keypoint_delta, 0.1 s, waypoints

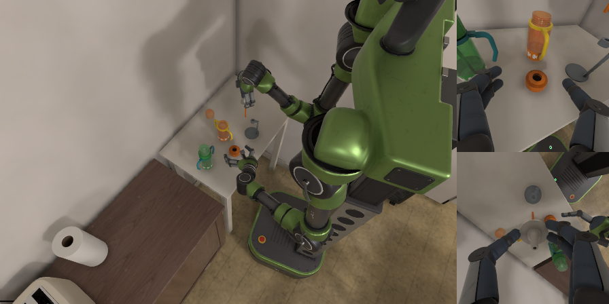R 59 966 839, 2 100 -1, 35 -1 -94, 40, tips 0 -29 145, 12 28 147, -12 29 147. L 17 1164 675, -41 46 79, 87 -4 49, 98, tips 0 58 145, 12 -57 147, -12 -57 146. Camera 2048, -2 86 50, 100 2 0

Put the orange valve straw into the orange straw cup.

R448494494495501479505500517t500506499i500496500m500494499 L508533472501465514489461516t500500500i500500500m500500500
